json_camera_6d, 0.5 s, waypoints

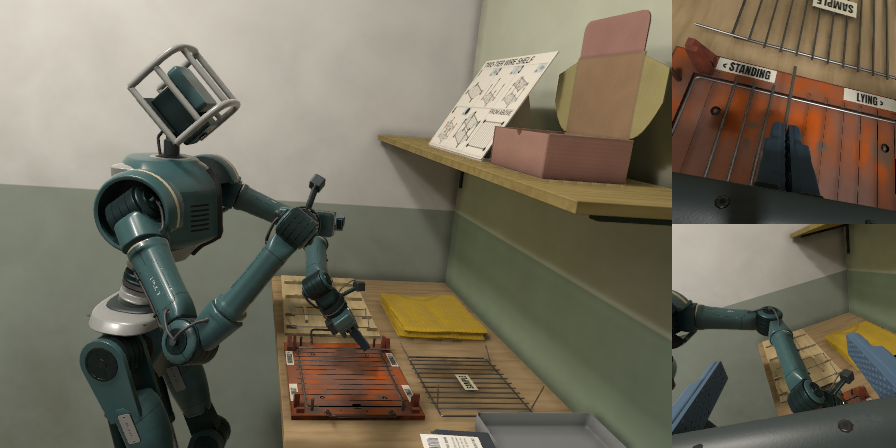R -49 -15 1223, 11 -11 99, 99 11 -9, 110. L 73 313 1461, 58 77 27, 15 23 -96, 2. Base. Camera 691, 9 -97 -21
{"right": {"position": [-0.049, -0.015, 1.223], "rotation": [0.100, -0.988, -0.120, 0.989, 0.112, -0.094], "gripper": 0.110}, "left": {"position": [0.073, 0.313, 1.461], "rotation": [0.804, -0.595, -0.019, 0.147, 0.230, -0.962], "gripper": 0.002}, "base": [0.000, 0.000, 0.000]}

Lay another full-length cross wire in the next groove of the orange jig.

{"right": {"position": [-0.049, -0.016, 1.223], "rotation": [0.100, -0.988, -0.121, 0.989, 0.112, -0.094], "gripper": 0.110}, "left": {"position": [0.073, 0.327, 1.458], "rotation": [0.804, -0.594, -0.019, 0.145, 0.227, -0.963], "gripper": 0.000}, "base": [0.000, 0.000, 0.000]}
